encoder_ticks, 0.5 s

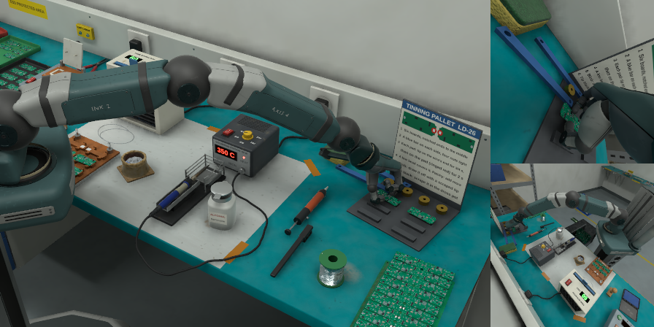R joints 7 75 47 16 -31, 843 -97 5, 12 -33 -94, 95 30 2, 9, tips 17 29 106, 18 64 108, 6 43 68. Torso joints 574. Base. Camera 217 -1046 917, 23 77 -60, 96 -28 0
2125,2900,2581,2228,1693,9,17,29,106,18,64,108,6,43,68,574,0,0,2048

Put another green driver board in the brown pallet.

2129,2905,2562,2265,1774,6,18,31,105,18,61,107,6,43,66,573,0,0,2048
